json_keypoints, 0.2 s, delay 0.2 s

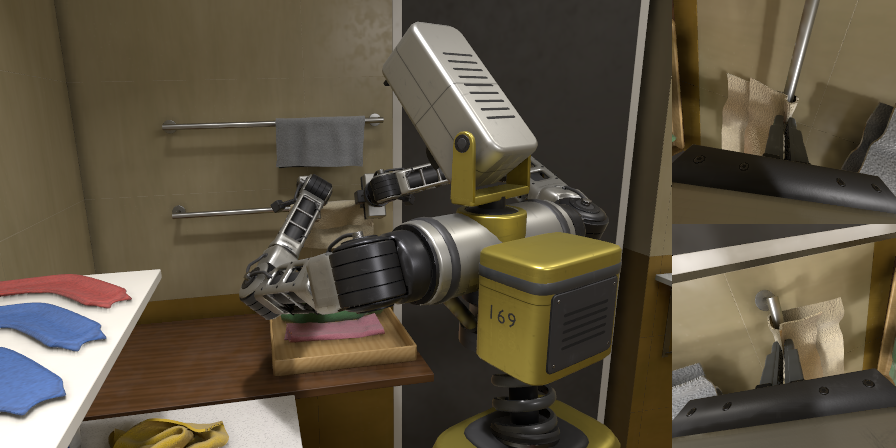R 617 -139 330, 90 -29 -34, -32 11 -94, 4. L 673 20 332, 90 -26 -34, 32 -11 94, 4. Base. Camera -470 558 571, 85 -47 -23, -49 -87 -3
{"right": {"points": [509.9, -104.2, 369.8, 621.3, -140.5, 341.1, 613.6, -137.8, 318.0]}, "left": {"points": [564.5, 51.3, 372.3, 676.8, 18.4, 343.4, 669.1, 21.1, 320.5]}, "base": [0.0, 0.0, 0.000]}

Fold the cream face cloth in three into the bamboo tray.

{"right": {"points": [508.1, -104.4, 370.5, 619.8, -140.2, 342.2, 611.8, -137.5, 318.3]}, "left": {"points": [563.4, 52.1, 373.1, 675.8, 18.9, 344.4, 667.6, 21.7, 320.4]}, "base": [-0.1, 0.0, 0.000]}
